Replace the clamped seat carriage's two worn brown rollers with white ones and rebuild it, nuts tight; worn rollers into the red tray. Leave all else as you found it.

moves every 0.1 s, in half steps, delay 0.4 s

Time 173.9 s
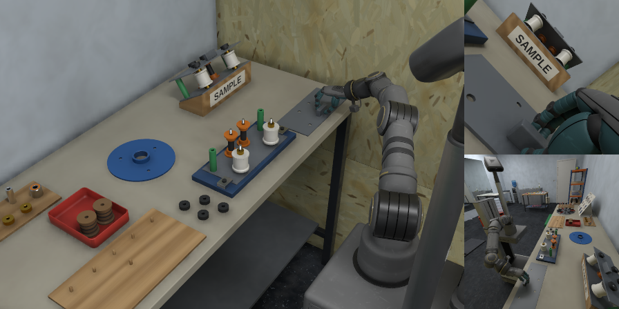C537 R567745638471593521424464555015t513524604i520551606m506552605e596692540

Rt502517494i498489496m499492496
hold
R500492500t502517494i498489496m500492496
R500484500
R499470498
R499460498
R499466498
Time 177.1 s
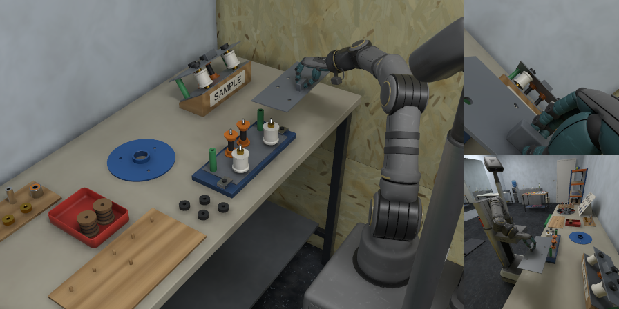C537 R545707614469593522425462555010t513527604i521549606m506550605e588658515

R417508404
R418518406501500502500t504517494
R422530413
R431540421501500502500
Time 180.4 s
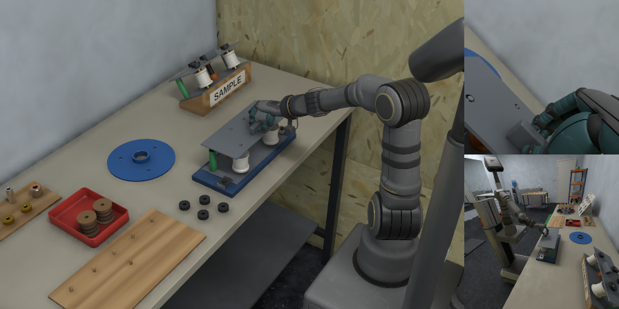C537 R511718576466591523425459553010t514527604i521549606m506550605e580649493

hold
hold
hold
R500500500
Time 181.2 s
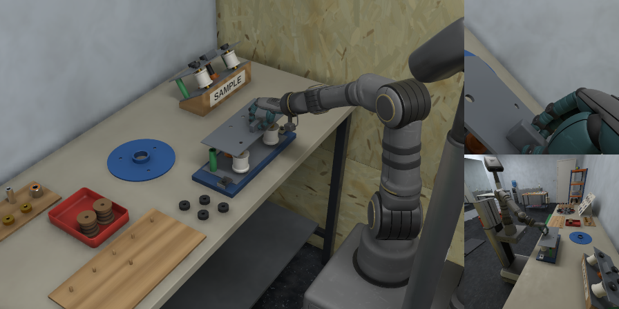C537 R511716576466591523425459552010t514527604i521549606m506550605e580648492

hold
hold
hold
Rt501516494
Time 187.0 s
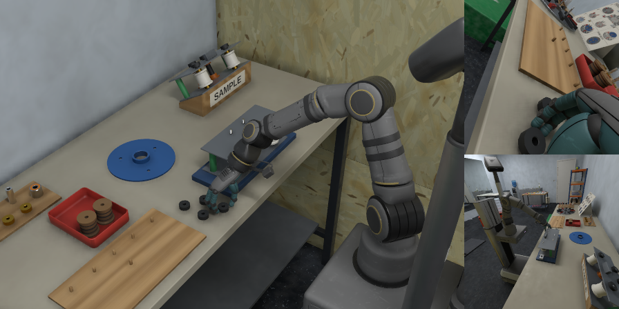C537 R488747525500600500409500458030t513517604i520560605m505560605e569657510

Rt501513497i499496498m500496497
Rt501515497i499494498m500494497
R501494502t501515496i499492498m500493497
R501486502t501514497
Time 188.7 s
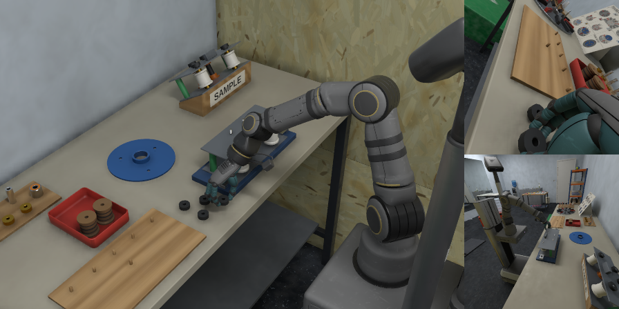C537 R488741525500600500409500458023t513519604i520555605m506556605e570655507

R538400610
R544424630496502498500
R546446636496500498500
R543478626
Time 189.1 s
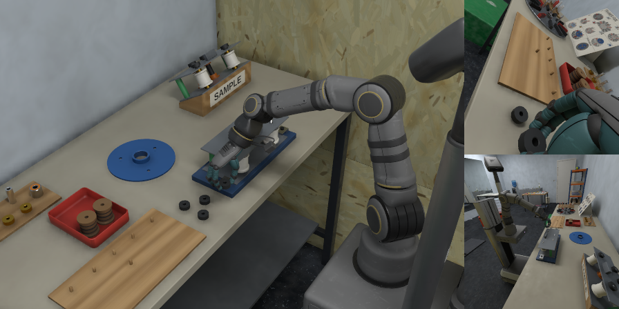C537 R489728530500600500409500458023t513519604i520555605m506556605e571653503

R536504604
R523514569
R513514537
hold
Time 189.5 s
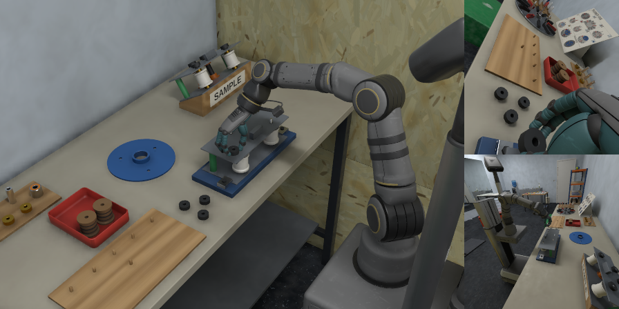C537 R495716549501600497409500458023t513519604i520555605m506556605e572655508

hold
hold
hold
hold
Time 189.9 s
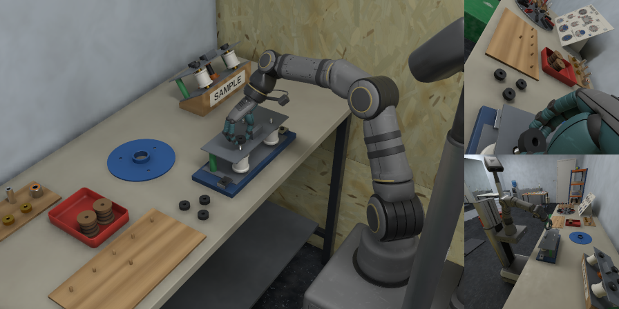C537 R499717559501600497409500458023t513519604i520555605m506556605e572660516

hold
hold
R497498499
hold
hold
R500500500
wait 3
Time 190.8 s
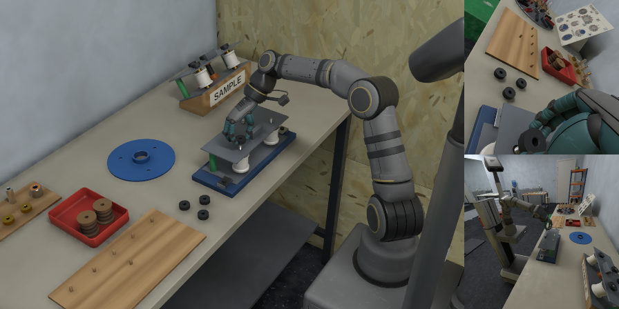C537 R499717560501600497409500458023t513519604i520555605m506556605e572660516

R500504500m499494499
R501508502
R501514502
R501516502
R500518500
R500518500
R500514500
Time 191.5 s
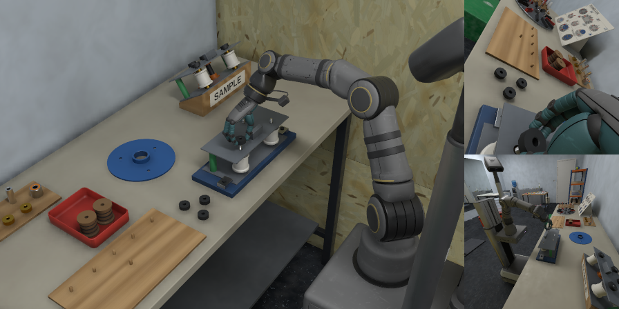C537 R499718560501600497409500458023t513520604i520555605m505556606e572660516

hold
hold
hold
R501502502500520500500
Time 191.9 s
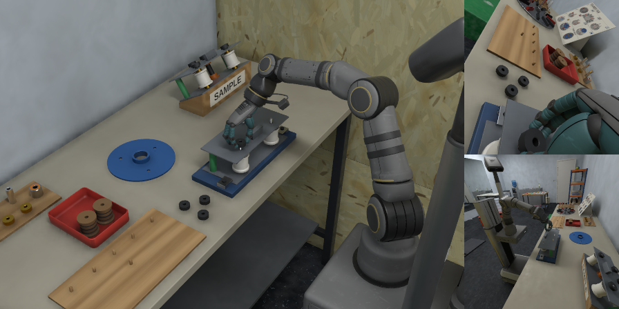C537 R499721560501600497409500458023t513520604i520555606m505556606e572660517

R501502502500542500500
R501502502500576500500
R501502502500596500500t501511497i499494498m500495498
R501500502500582500500t501504499i500498499m500498499
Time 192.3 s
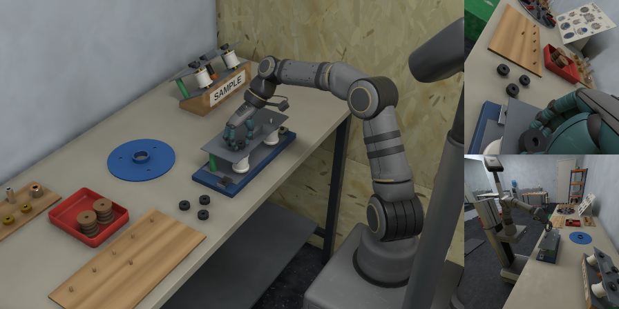C537 R499722560501600497409500459023t513520604i520555606m505556606e572660517

Rt500499500i500501500m500501500
Ri500502500m500501500
Rt501498500i500502500m500502500
Rt501498500i500502500m500502500
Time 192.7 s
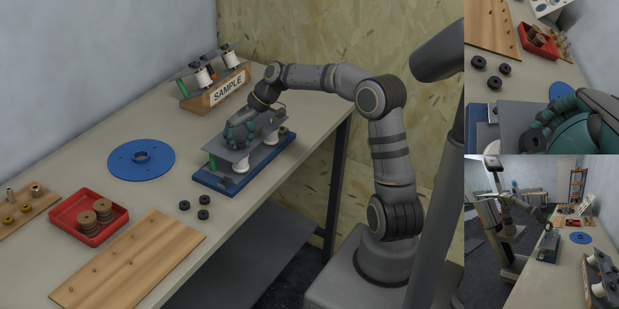C537 R499722560500600497400500494023t513519604i520555605m505556606e574656510

Rt501497500i500502500m500502500
Rt500499500
R498500504500502500500t500501500i500503500m500503500
R487500526503516498500i500502500m500502500
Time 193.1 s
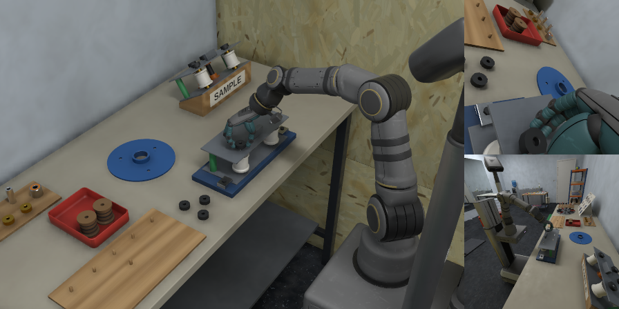C537 R499722560500600497400500510028t513517604i521558605m505558606e574653505

R474500540506528498500
R469500497506518498500m500500499
R478500440504496499500
R515500419503468501500t500506500
R548500440501454502500t506509500
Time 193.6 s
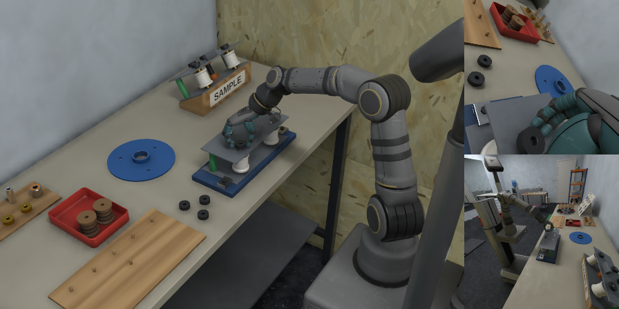C537 R499722562500600497401501513032t513517604i521561605m505561606e574653505

R559500515500470500500t506511500
R543500580498498501500t502503500
R493500592500528500500t500499500
R456502567500544500500t499498500m499491499
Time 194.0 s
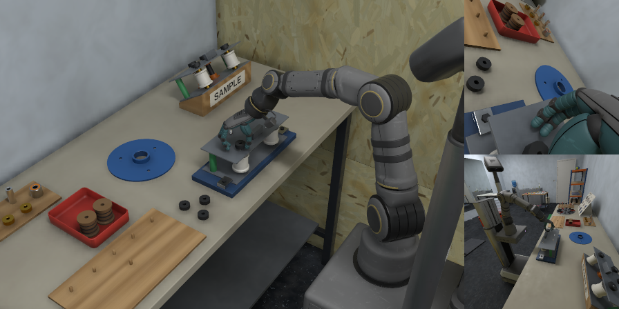C537 R497722556501600500401501511034t510514605i521561605m505561605e573652502

R445502492500530500500i497493499
R457500420500502500500m500498500
R505498409500472500500i499499500
R548500435500456500500t506504500m500501500
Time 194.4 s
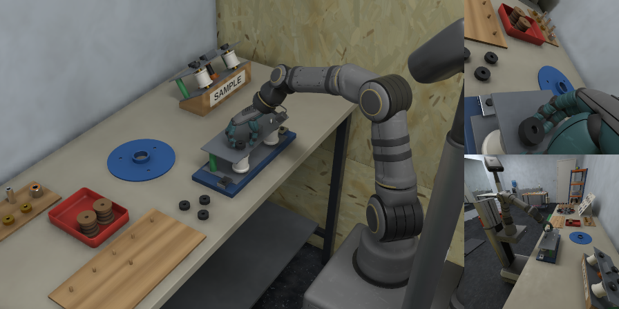C537 R502722562500600500400500506034t513519605i522567606m506565606e575653505

R557498512500472500500t509509500
R543500580500498500500t503503500
R493500592500528500500t501501500
R456502567500544500500m499492499
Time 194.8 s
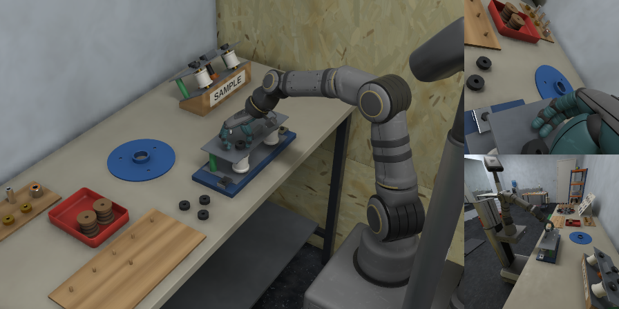C537 R497722556500600500401500511034t509513605i520561605m505560605e573652502

R444502490500530500500i499492499m499494499
R457500420501502502500m500498500
R506500411500474500500i500499500
R548500435500458500500m500501500
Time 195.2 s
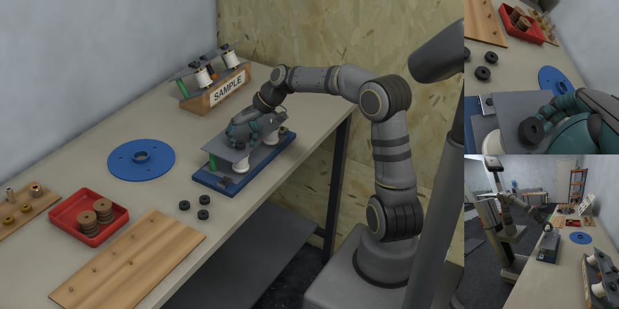C537 R502722564501600500400501509033t513518605i521566606m506563606e575653505

R557500512500472500500t508509500
R542500578500498500500t502503500
R493500592500528500500t500501500m500499500
R456502567500544500500
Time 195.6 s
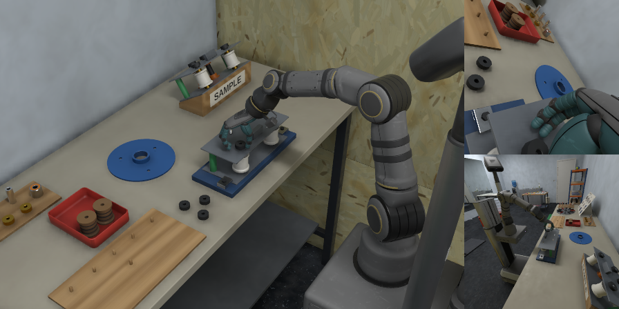C537 R497722556500600500401500511034t510514605i520560605m505560605e573652502

R445502492500530500500t499499500m499494499
R456500423500502500500m500498500
R505498409500472500500
R548498435500456500500t507504500m500501500
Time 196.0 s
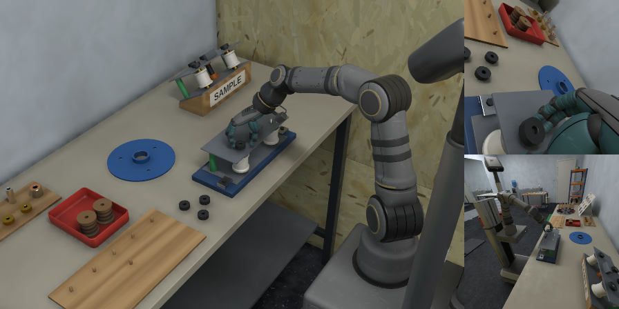C537 R502722564501600500400501509033t513519605i521565606m506563606e574653504

R557498512501472502500t508509500
R543500580500498500500t502503500
R493500592498528501500
R456502567500544500500m499492498
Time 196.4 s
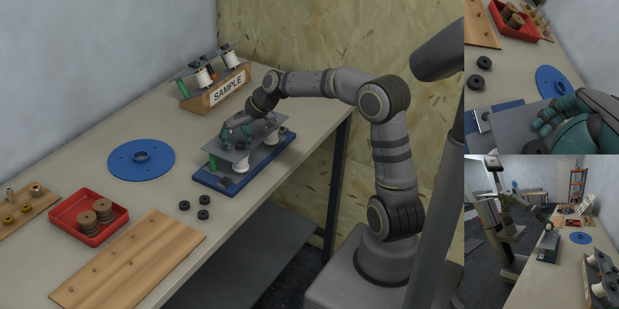C537 R497722556501600500401501511034t509513605i520560606m505560606e573652502

R445502492500530500500m499494499
R458500422500502500500m500498500
R506500411500474500500
R548500435500458500500
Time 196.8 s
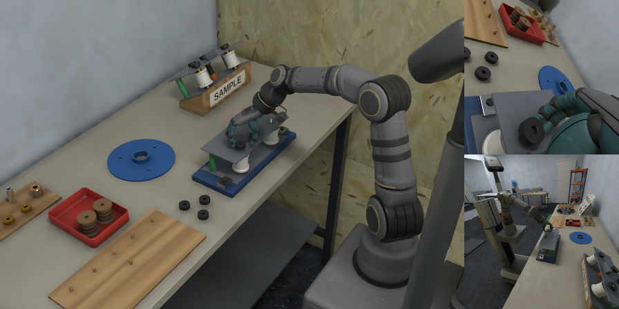C537 R501722563500600500400500509033t513518605i521565606m505563606e574653504

R557500512500472500500t508508500
R545500576500496500500t502503500
R508500565500512500500
R482502527500518500500t499500500m498492498
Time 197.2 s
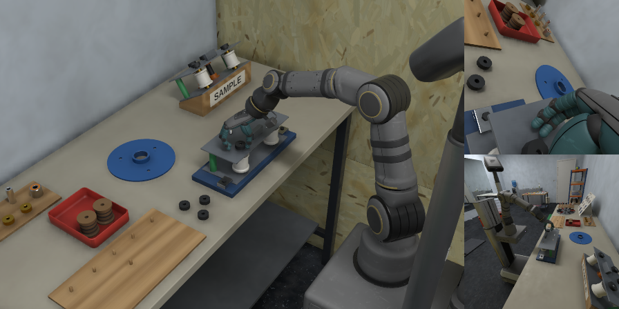C537 R497722556501600500401501511034t510514605i520560606m505560605e573652502

R479502495m499491498
R483500485500508500500i498492499m500497499
R490500490i499494499m500499500
Ri500496499m500501500
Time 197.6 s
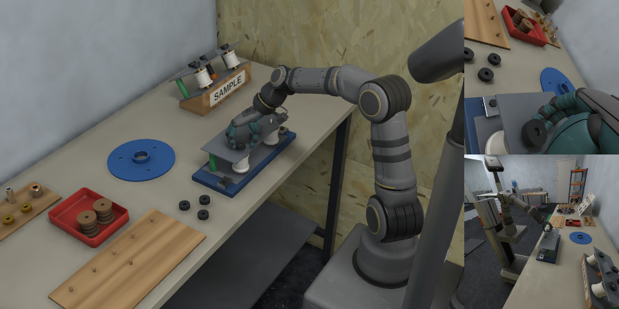C537 R502722562500600500400500506035t513518605i522568606m506564606e574653504

Ri500497499
hold
R497500507500502500500
R486500529500514500500i500499500
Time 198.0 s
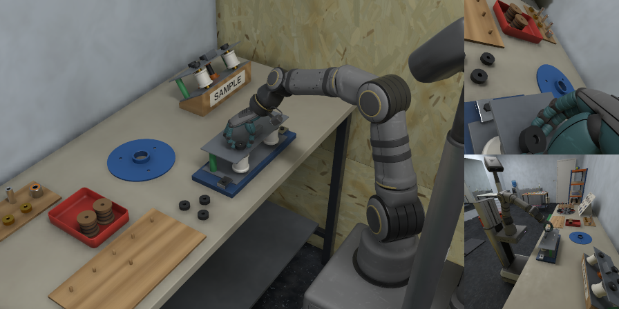C537 R500722560500600500401500510029t513518605i519560605m505560605e574652503

R474500543500524500500i500500501
R467500498500514500500i500501500
R476500441500494500500i500502500
R515500419500470500500t501504499i500502500
R550500439500460500500t507508499
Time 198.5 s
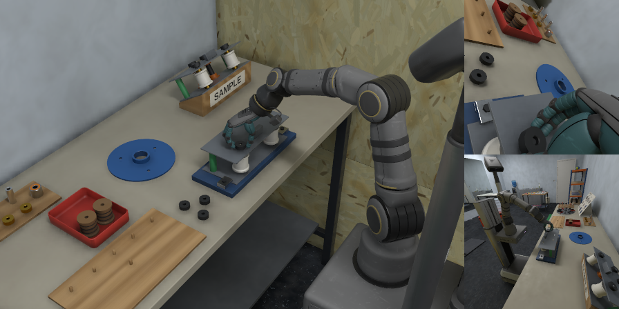C537 R499722561500600500401500512029t513518605i520558605m505560605e573653503

R558500513500476500500t508511499
R545500579500502500500t502503500
R493500592498528501500
R456502567500540500500m499492499
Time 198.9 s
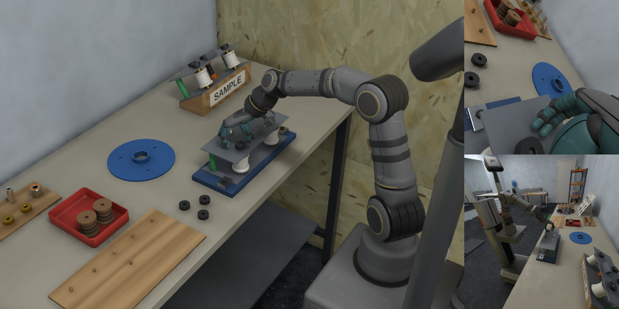C537 R497722558501600500401501513037t507510605i520560605m505560605e573652502

R445502492500524500500t499499500i498493499m499494499
R458500422500498500500m500498500
R506500411501474502500i500499500
R548500435500462500500t506504500m500501500
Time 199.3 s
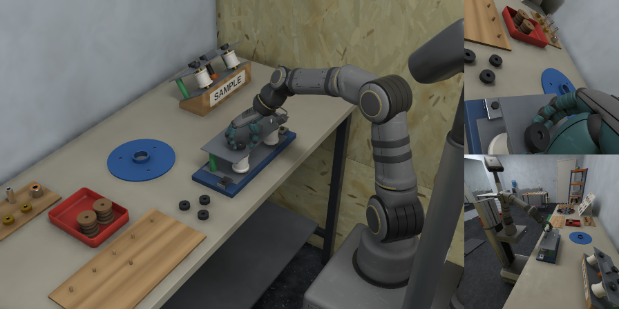C537 R502722561500600500400500507034t513519604i521567606m506565606e574653504

R557500512500478500500t509509500
R542500578500502500500t503503500
R493500592500526500500t501501500
R456502567500540500500m499491499
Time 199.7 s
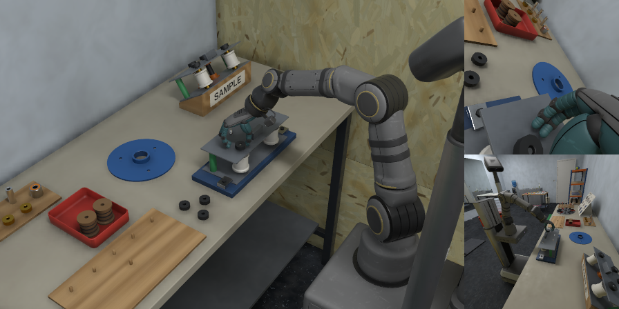C537 R497723558500600500401500513037t505511604i520560605m505560605e573652502

R447502493500524500500
R456500423500500500500m500498500
R506500411500474500500
R546500434500462500500m500501500
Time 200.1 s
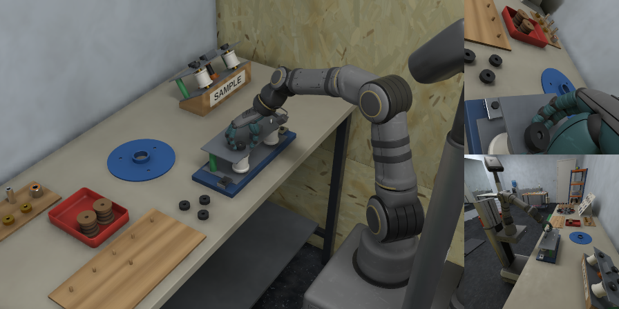C537 R502722559500600500400500505035t513519604i521565606m506568606e574653504

R556500510500476500500t508508500
R543500580500502500500t502503500
R493500592500526500500t500501500
R455502568500540500500t499500500m498492498
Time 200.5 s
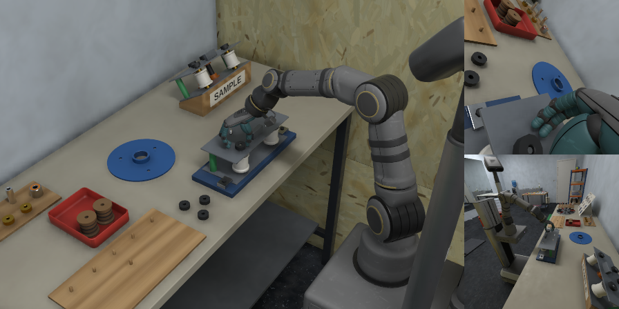C537 R497723558500600500401501513036t507511604i520560605m505560605e572652502

R445502492500524500500m499494498
R456500423500500500500m500498500
R506498411500474500500
R548498435500462500500
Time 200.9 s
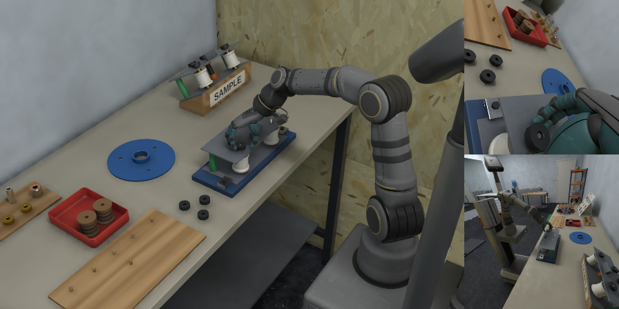C537 R502722561500600500400500507035t514518604i522567606m506566606e574653504

R557498512501478502500t508509500m500501500
R543500580500502500500t503503500
R493502592500526500500t501501500
R456504567500540500500m498492498
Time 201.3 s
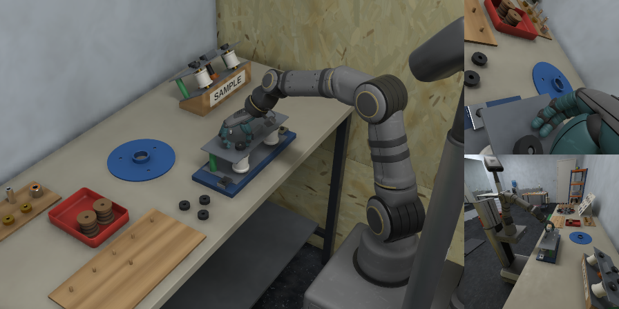C537 R497723558501600500401501513037t506511604i520560605m505560605e572652502

R445502492500524500500t499500500m499494499
R456500423500500500500m500498500
R506498411500474500500
R548500435500462500500t506504500
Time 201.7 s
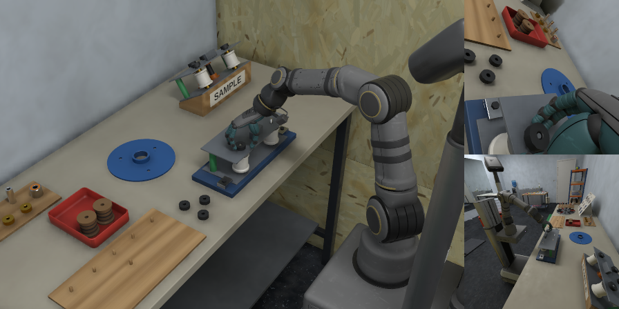C537 R502722561500600500400500507035t513518605i522567606m506566606e573653504

R557498512500478500500t509509500
R543500580500502500500t503503500
R493500592500526500500t501501500
R456502570500540500500t499500500
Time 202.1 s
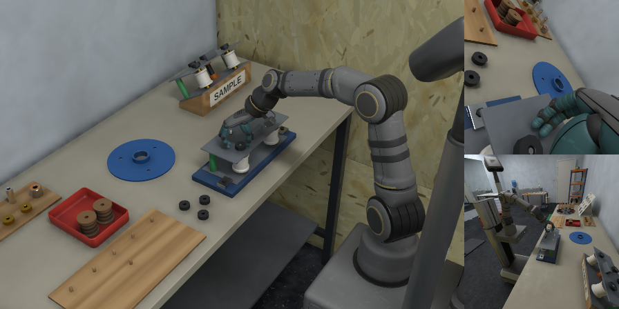C537 R497723558500600500401501513037t506511604i520560605m505560605e572652502

R446502496500526500500m498492498
R456500423500500500500m499498500
R506498411500474500500m499500500
R544500430500462500500t507503500m500501500
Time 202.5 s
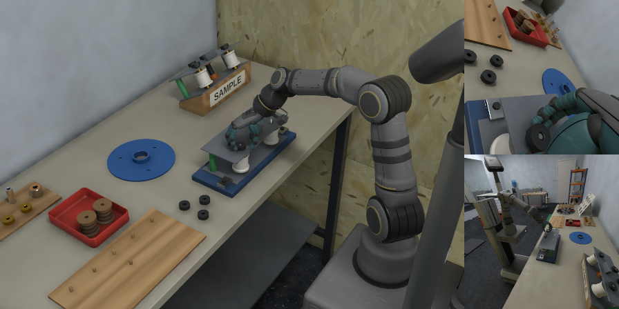C537 R502723561500600500400500506035t514518605i522566606m507566606e573653503

R536498482500480500500t514507501
R512500535500504500500t505503500
R492500545498514501500t501501500
R489500537m500499500
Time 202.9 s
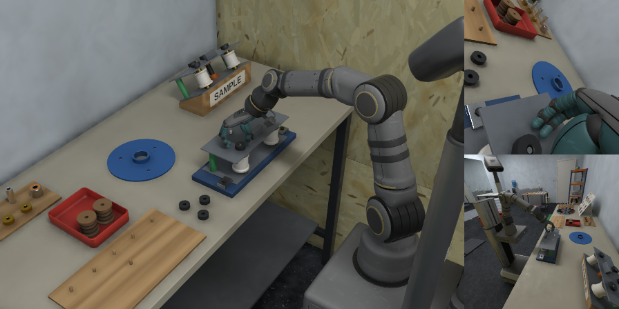C537 R497723559501600500401501513035t501512604i520560605m505560605e572652502

R495500518
hold
hold
hold
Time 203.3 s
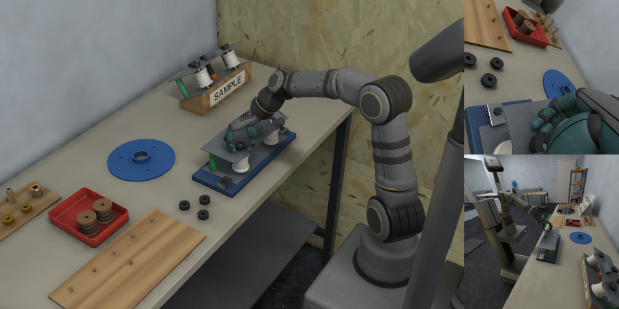C537 R500723558501600500400501507030t514518605i520560605m505562605e573652501

R500500500500464500500
R500500500500432500500t499503500i500498500m500497500
R499500503500430500500t499505500i500495500m500495500
Rm500495500
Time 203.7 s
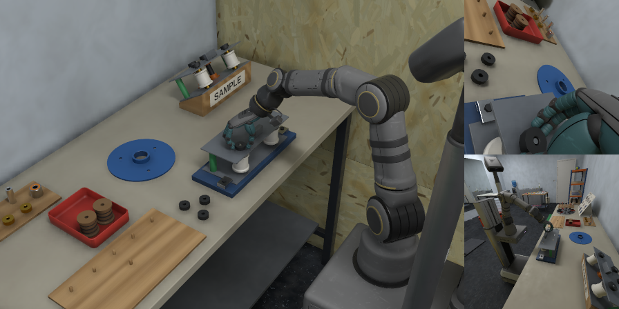C537 R500723560500600500400500510029t513518605i520560605m505561605e573652502

Rt499500500i500495500m500499500
R501500502t500512497i499495499m500495498
Rt502524492i499490497m500490496
Rt503533486i498485494m499485493
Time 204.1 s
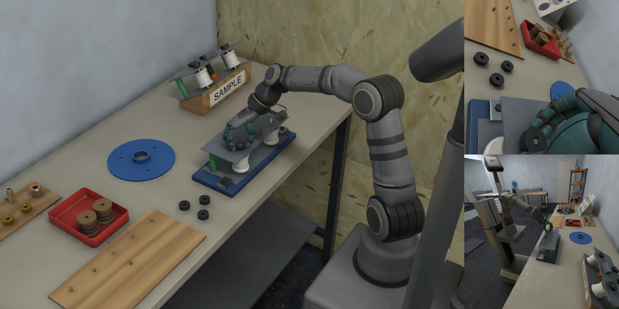C537 R499723560500600500402500482026t513520605i520558605m505558606e572655508

R500498500500502500500
R500498500500504500500t502528489i498485495m499485494
R500498500500510500500t502522493i498489497m500489496
R500498500500516500500
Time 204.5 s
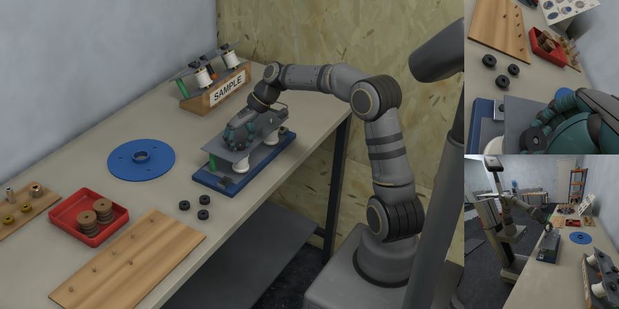C537 R500723560500600500403500477023t513522604i520557605m505557605e571656510

R500498500500528500500
R500498500500538500500t503524491i498488496m500488495
R500498500500550500500t504527490i498486496m500486495
R498498501500558500500t505530487i497485495m500485494
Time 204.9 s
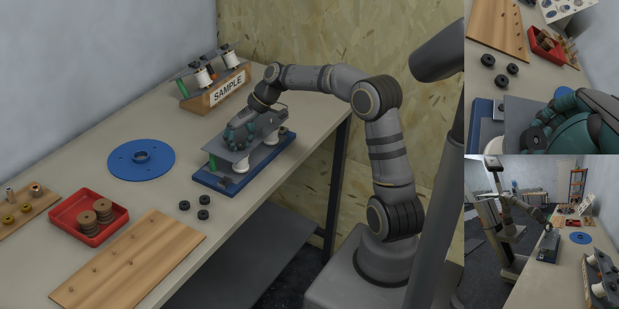C537 R500723560500600500402500479022t513522604i521557605m505557605e571656510

R499498503500564500500t506531486i497485495m500484493
R499498503501566502500t508531487m499483493
R499498503502570499500t510531487
R501498504502572499500
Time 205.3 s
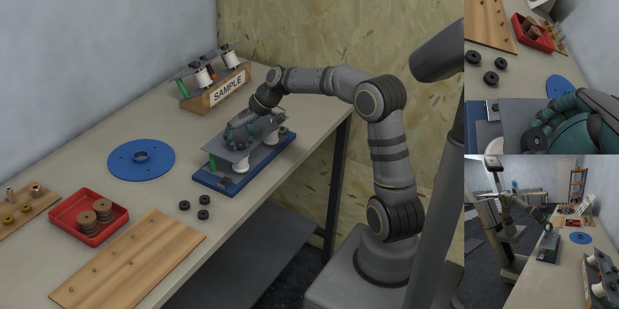C537 R500723560500600499400500499022t510522604i521556605m505557605e572654506

R501498504502562499500t512532487
R501498504501548502500t514532486
R502498506501530502500
hold
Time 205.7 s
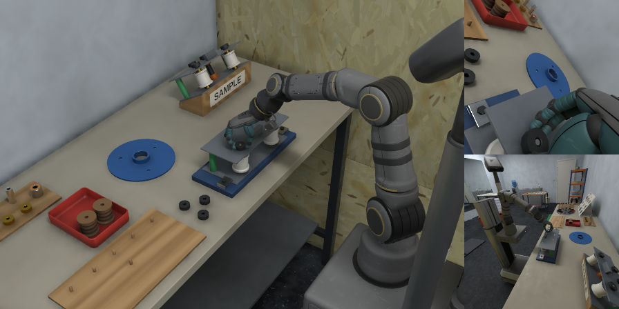C537 R499723559501600499405501533021t507523604i521555605m506558605e573651499

Rt516532486
hold
hold
Rt518532485
